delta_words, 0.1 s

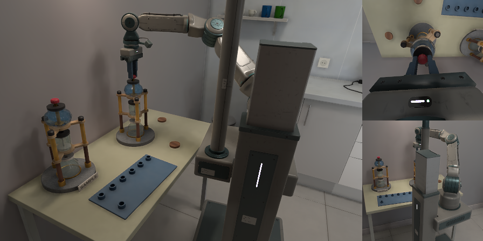R -206 300 1074, 0 100 0, -36 0 -93, 25. Base. Camera 622, 2 44 90, 100 -4 0

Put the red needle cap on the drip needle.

R up 1 away 1 ccw 1 open 14 B500500500
